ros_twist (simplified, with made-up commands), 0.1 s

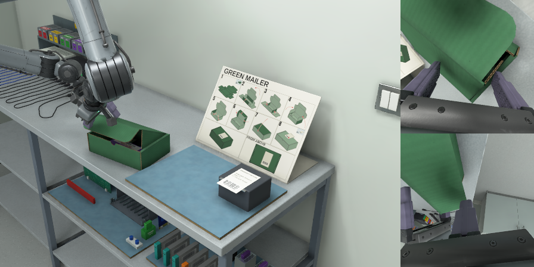R 221 -51 1003, 22 54 -81, -95 -5 -29, 0. L 330 -20 967, 24 -47 -85, -24 82 -52, 94. Base. Camera -709 -1158 1701, 73 51 -47, 57 -82 1

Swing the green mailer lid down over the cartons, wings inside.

right_twist: {linear: {x: 0.050, y: 0.009, z: -0.075}, angular: {x: 0.00, y: -0.01, z: -0.12}}
right_gripper: {position: 0.000}
left_twist: {linear: {x: -0.003, y: 0.009, z: -0.012}, angular: {x: -0.21, y: -0.08, z: 0.01}}
left_gripper: {position: 0.094}
cmd_vel: {linear: {x: 0.000, y: 0.000}, angular: {z: 0.00}}
